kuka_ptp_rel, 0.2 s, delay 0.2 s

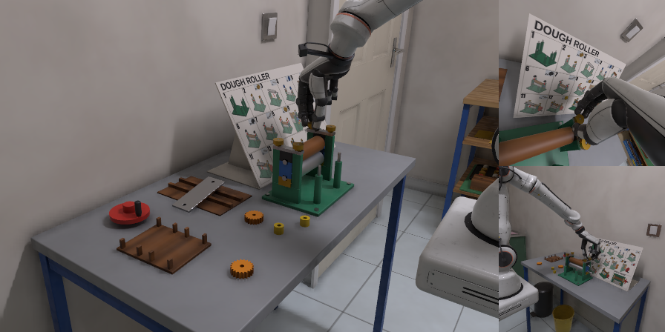R joints 10 -3 125 -44 34 46, 565 -132 167, 0 0 -100, 79 -61 0, 21, tips 22 46 176, 34 86 178, 9 89 178, -14 57 93, -30 56 84. Torso joints 483. Base. Camera 51 881 496, 54 -76 -38, -81 -58 1

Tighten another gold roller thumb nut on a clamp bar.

PTP_REL {A1 -4.02, A2 3.49, A3 -3.80, A4 -8.16, A5 13.70, A6 14.73}
GRIP(0.1)
SET_thumb({thumb_x 0.0, thumb_y 1.2, thumb_z -0.7})
SET_index({index_x -0.1, index_y -1.5, index_z -0.6})
SET_middle({middle_x 0.0, middle_y -0.9, middle_z -0.7})
SET_ring({ring_x 0.1, ring_y -0.1, ring_z -2.4})
SET_little({little_x 0.6, little_y 1.1, little_z -2.4})
